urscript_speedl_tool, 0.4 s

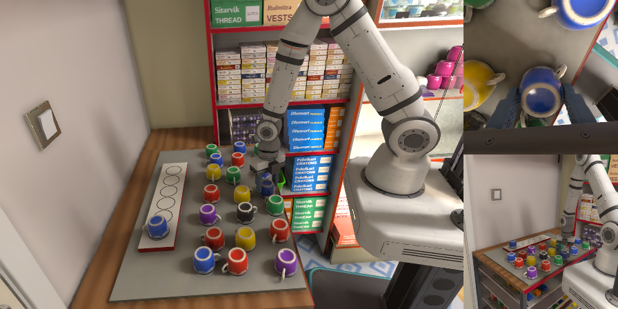R 100 589 740, 0 100 0, 88 0 47, 54. Base. Camera 1441, -2 53 85, 100 4 0

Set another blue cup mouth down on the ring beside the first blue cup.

speedl(in_tool([0.000, -0.002, -0.045, 0.00, 0.00, -0.02]), a=5)
rq_move(153)
set_base([0.000, 0.000, 0.000])
